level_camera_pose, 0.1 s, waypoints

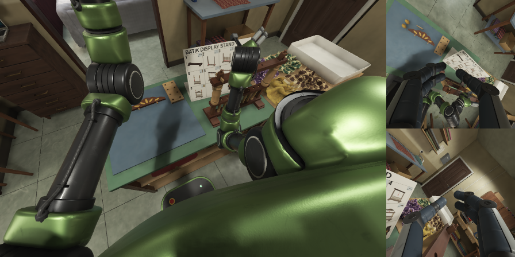R 271 288 597, 58 -13 80, 35 -86 -39, 14, tips 0 -16 146, 12 15 147, -12 14 147. L -135 88 503, 3 92 40, 59 -34 73, 18, tips 0 18 146, 12 -17 147, -12 -17 146. Base. Head -26 61. Camera 673, 0 88 48, 100 0 0
R568572399558487580535414461014t500500500i500500500m500500500 L466522376503592540559466573018t500500500i500500500m500500500 B500500500 E500500

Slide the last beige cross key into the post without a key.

R549568405511483598502402483014i500501500m500501499 B499499500
